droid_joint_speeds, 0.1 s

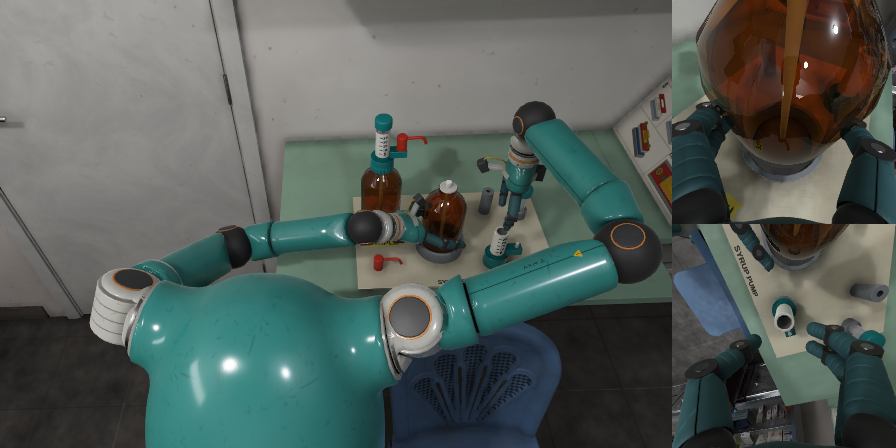R joints 135 103 -107 103 109 -92 31, 427 -432 1039, 0 0 -100, 99 -11 0, 50, tips 0 -34 145, 12 33 147, -12 33 146. L joints 81 4 -59 91 -162 58 -46, 468 -305 941, 51 -72 -47, -81 -58 1, 113, tips 0 66 146, 12 -64 147, -12 -64 147. Torso joints 434. Base. Camera -414 -186 1880, 68 10 -73, 11 -99 -3

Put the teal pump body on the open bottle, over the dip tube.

[-0.09, -0.04, -0.03, -0.01, 0.01, 0.07, -0.15, 0.61, 0.000, 0.000, 0.000, 0.000, 0.000, 0.000, 0.000, 0.000, 0.000, 0.00, 0.00, 0.00, 0.00, 0.00, 0.00, 0.00, 0.10, 0.000, 0.000, 0.000, 0.000, 0.000, 0.000, 0.000, 0.000, 0.000, 0.000, 0.000, 0.000, 0.00]
